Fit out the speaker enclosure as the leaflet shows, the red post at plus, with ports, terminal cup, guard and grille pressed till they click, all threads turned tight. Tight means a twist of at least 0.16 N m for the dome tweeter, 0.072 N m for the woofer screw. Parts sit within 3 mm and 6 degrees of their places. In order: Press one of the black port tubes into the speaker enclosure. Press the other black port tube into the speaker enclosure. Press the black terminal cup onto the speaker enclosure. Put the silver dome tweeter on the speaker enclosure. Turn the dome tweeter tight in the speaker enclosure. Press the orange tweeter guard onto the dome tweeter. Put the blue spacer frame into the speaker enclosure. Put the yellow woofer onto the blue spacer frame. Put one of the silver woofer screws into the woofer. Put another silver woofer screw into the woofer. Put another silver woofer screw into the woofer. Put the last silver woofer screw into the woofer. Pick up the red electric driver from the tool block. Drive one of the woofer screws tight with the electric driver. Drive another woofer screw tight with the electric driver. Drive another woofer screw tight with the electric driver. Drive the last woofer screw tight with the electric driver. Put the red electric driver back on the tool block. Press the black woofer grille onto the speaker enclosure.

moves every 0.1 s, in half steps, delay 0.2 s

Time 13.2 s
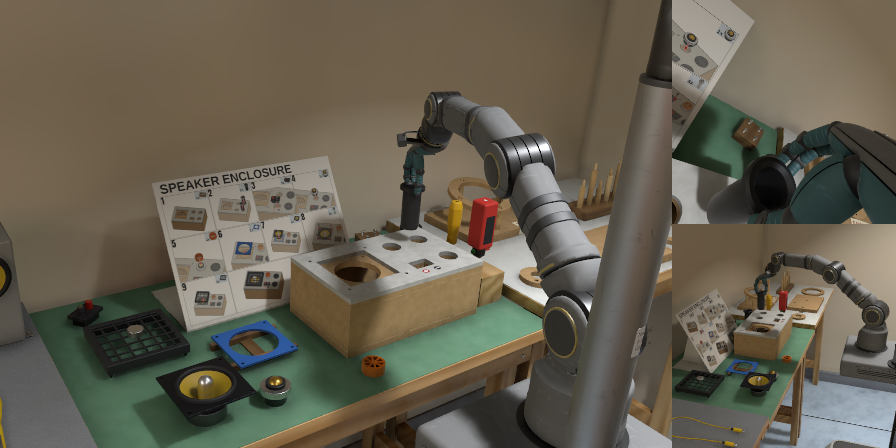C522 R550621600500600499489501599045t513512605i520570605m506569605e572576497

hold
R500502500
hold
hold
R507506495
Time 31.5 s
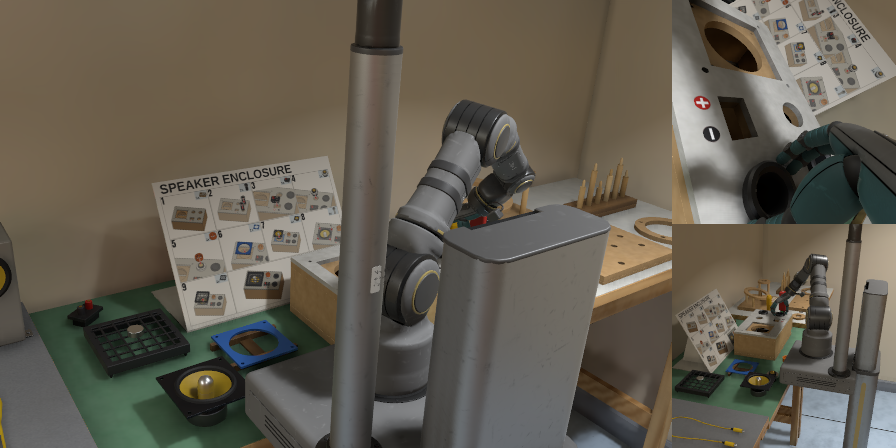C522 R566648579500600502410499543059t513503604i519576605m505575605e557566509

R499492502m500499500
R500476503496500499500t500499500i501499500
R500468503t500501500
R500472503496500499500t500502500
R499486502497500500500t500506500i500494500m500494500
R499496502t500511500i500489500m500489500
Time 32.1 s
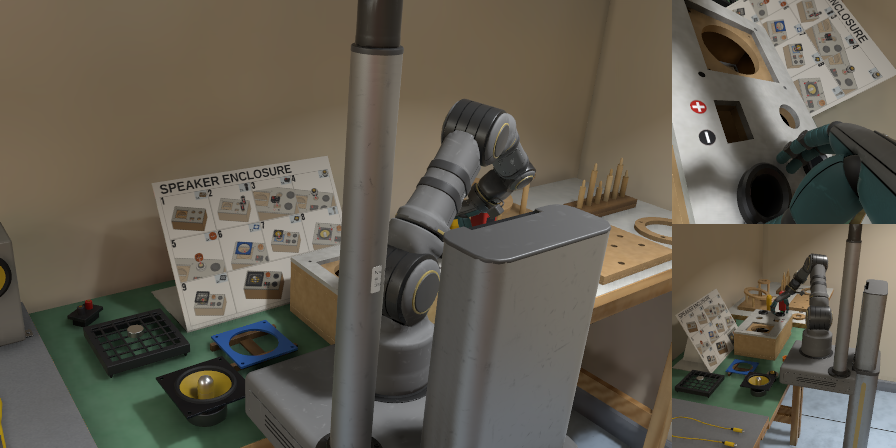C522 R566644579501600501410500543059t513503604i520574605m505575605e556565508

R499504502t500512500i500489500m500489500
R500506500t500504500i500498500m500499500
R500508500t500512498i499495499m500495498
R500508500t500502500i500498500m500498500
R500512500t500505500i500496500m500496500
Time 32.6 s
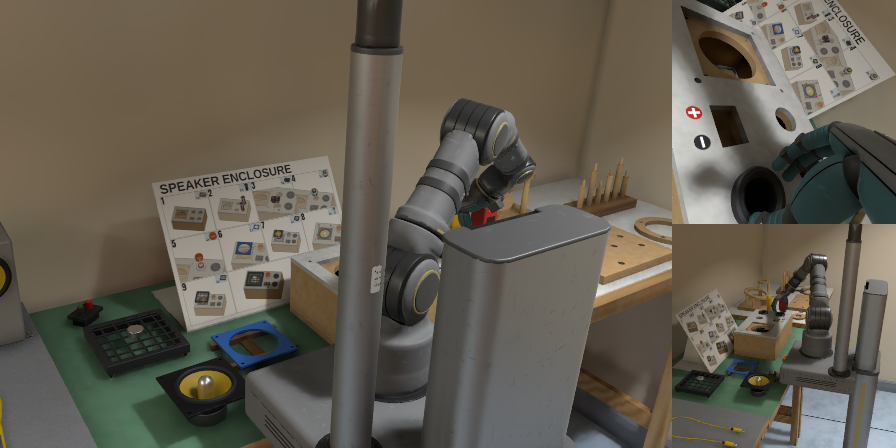C522 R566644579500600500410500543039t513513604i520564605m505566605e556566509

R500514500t501513498i499492499m500492499
R501518498t500503500i500498500m500499500
R504522498t500497500i500502500m500502500
R504528498t499493501m500504501
R504532498t499492501i501504501
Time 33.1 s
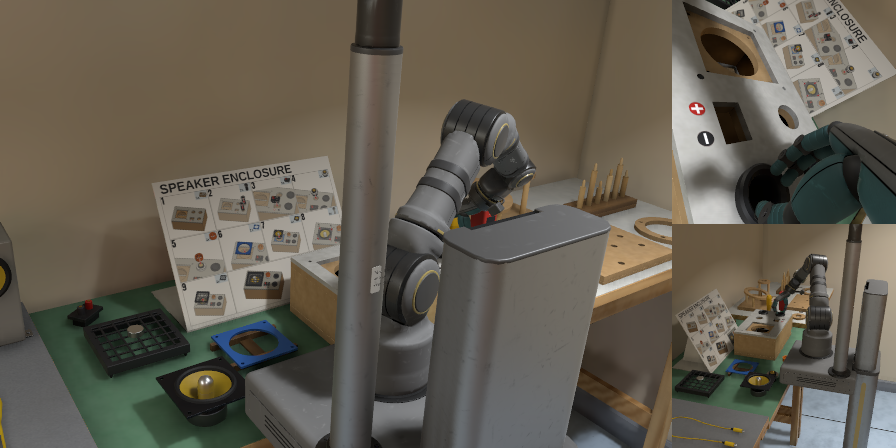C522 R566645579500600500410500543024t513522604i520559605m505559604e556566509

R504534498t499490501i501504501m500503501
Rt499489502i501504501m500503501
Rt499488502i501505501
Rt499486503i501505502m500504502
Rt499485503i501505502
Rt499484502i501506502
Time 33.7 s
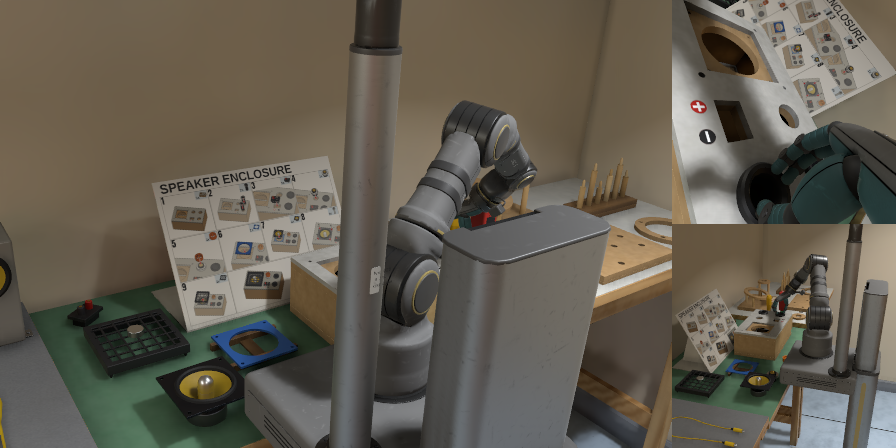C522 R566646579500600501410499543025t513523603i520560604m505561604e557567509

R503528500t499482502
R501504498t499481501i501507501m500504501
R493474499t499479501i501509501m500506501
R463454494t499473499i501515500m500512501
R423438491500498500500t500489499i500515499m500514500
R388448482t500500499i500506499m500508499
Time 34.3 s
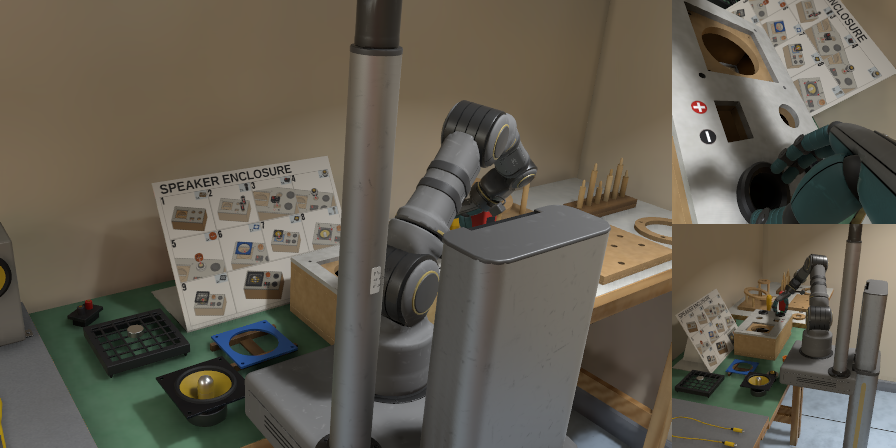C522 R566644579500600500410500543047t512506605i520566606m505565606e555565508

R370462479500496500500t500506500i499500500m500502499
R360474478500496500500
R358480477
R358482477500496500500m500499500
R358482477
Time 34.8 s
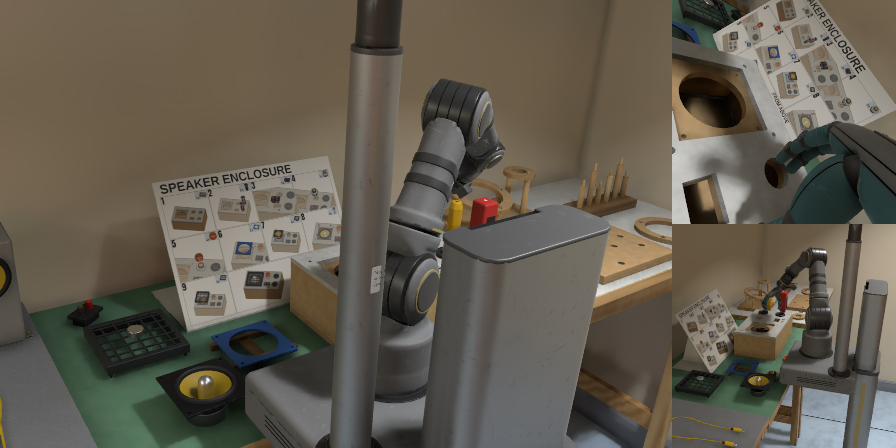C522 R543635575500600500409500541058t512504604i520574606m505574605e543555500

R358482477
R358482477499496502500
R358482477
R358482477
R358482477500496500500
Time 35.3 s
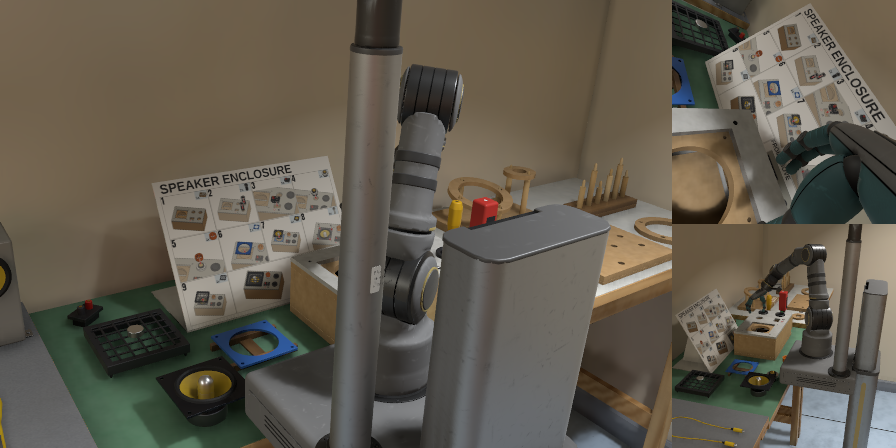C522 R511631570500600500408500539057t512504604i520574606m505574605e533550493

R358482477
R358482477
R358480477502498501500
R358482477502496501500
R358482477
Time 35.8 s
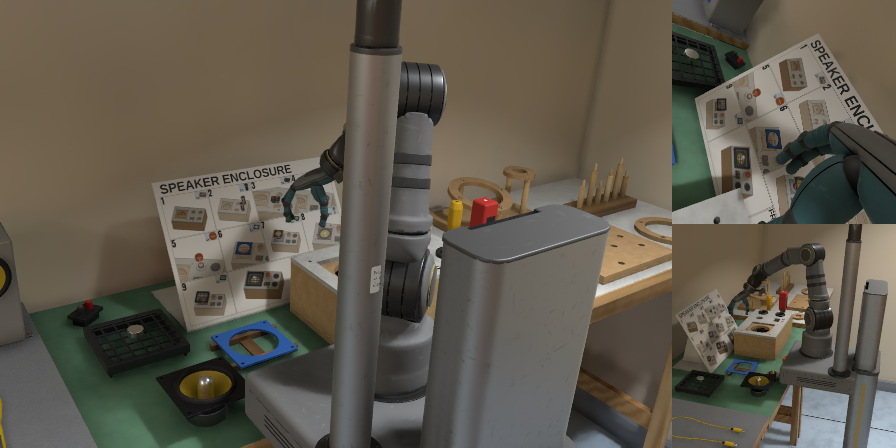C522 R485628566501600500407501537057t512504604i520574606m505574605e527549490

R358482477499496502500
R358482477
R358482477499496502500
R360482478
R358482477
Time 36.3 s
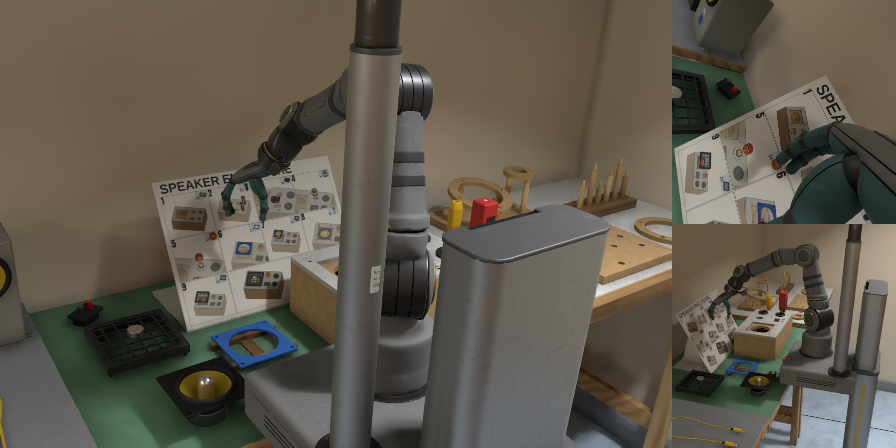C522 R456624561501600500406501535057t512504604i520574606m505574605e521550494

R360486478502498501500
R361502476
R367526479502498501500
R377556480500498500500
R390582483500498500500
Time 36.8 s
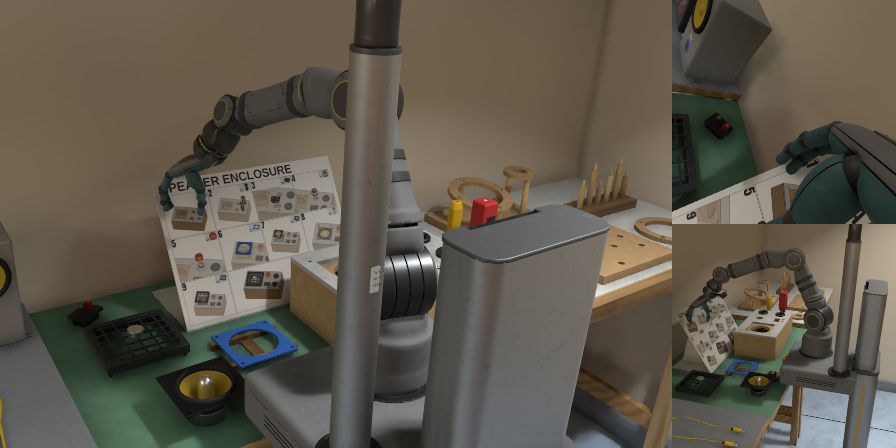C522 R424622556500600500406500533057t512504604i520574606m505574605e509556502

R400600484500498500500
R407608485502498501500
R410610485
R411612486502498501500
R411612486
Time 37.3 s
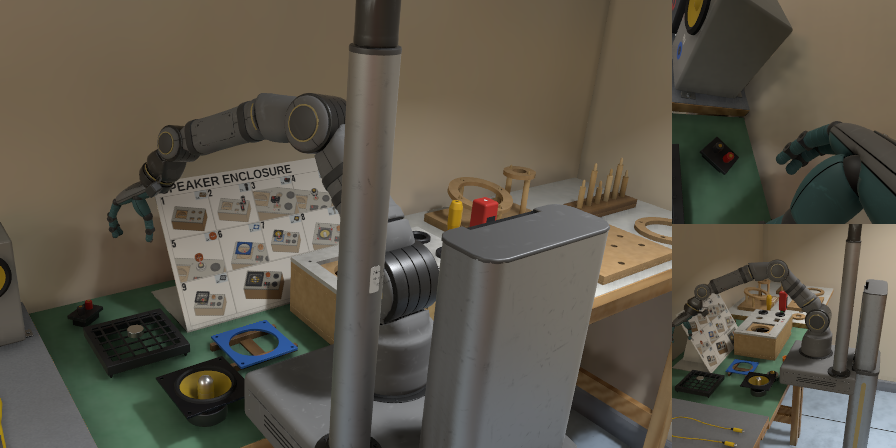C522 R405639553501600500405501532057t512504604i520574606m505574605e492570509

R413610487
R424596489502498501500
R438578491
R464548495
R483524498
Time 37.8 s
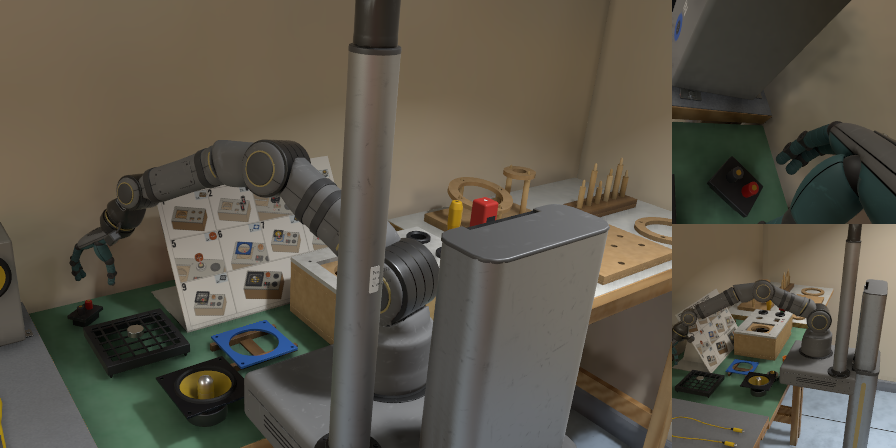C522 R387660550501600500405501531057t512504604i520574606m505574605e477590510

hold
hold
hold
hold
hold
hold
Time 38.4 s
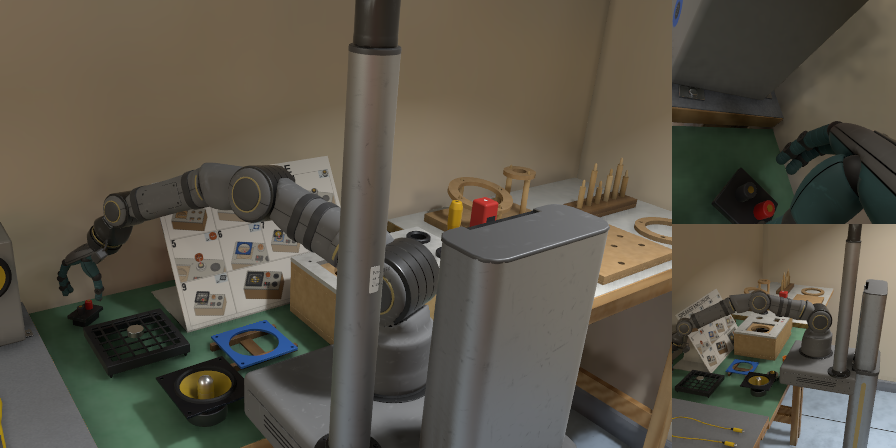C522 R383665549500600501405500530057t512504604i520574606m505574605e475595509

R504498501
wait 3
R500520503499498502500
R500540506
R500556506497498500500
R502554504t501504500i500498500m500497500
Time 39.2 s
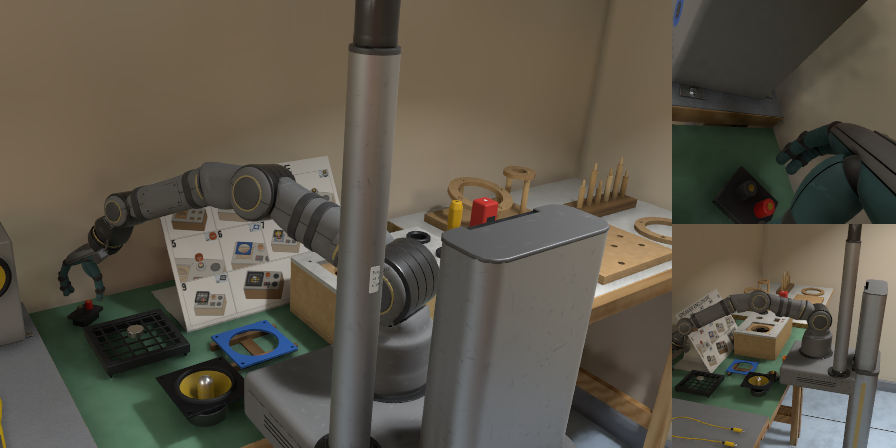C522 R383666549500600500405500530057t512504604i520574606m505574605e475596510

R500538503t501506500i500496500m500495500
R502522501t500506500m500495500
R502510501i500496500
Rt500504500i500499500
Rt501513499i500495499m500494499
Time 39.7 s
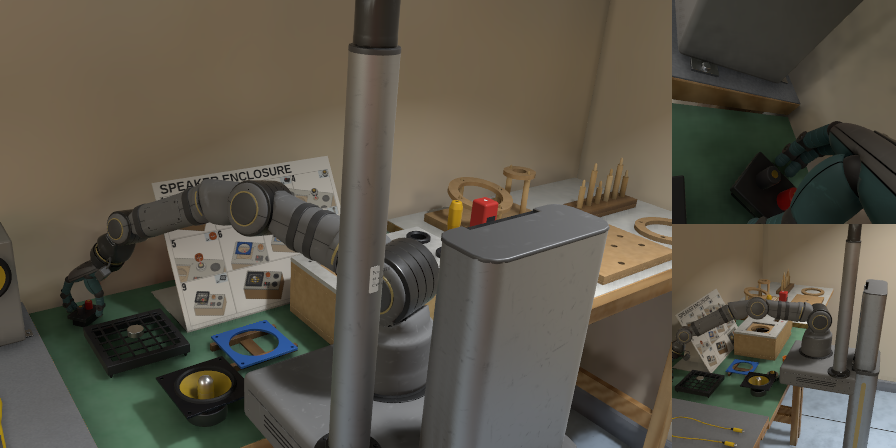C522 R383675550500600499404500529047t513510604i520570606m505569605e474602511

Rt500503500i500496500m500496500
Rt500499500i500495500m500498500
Rt500505500i500497500m500497500
Rt501518497i500494499m500493498
Rt502528493i499490498m500489497
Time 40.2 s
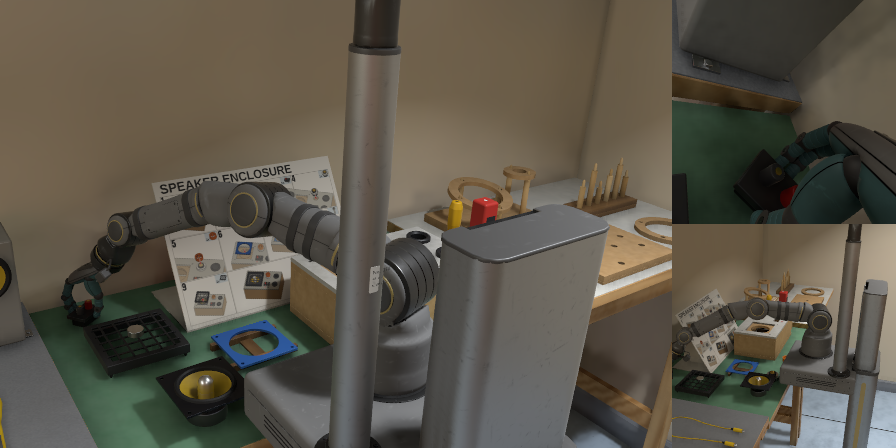C522 R383676550500600499404500529040t513513604i520566605m505566605e474602511

Rt502527492i499488498m500488497
Rt502527491i499486497m500486496
Rt502526492
hold
Rm499486496
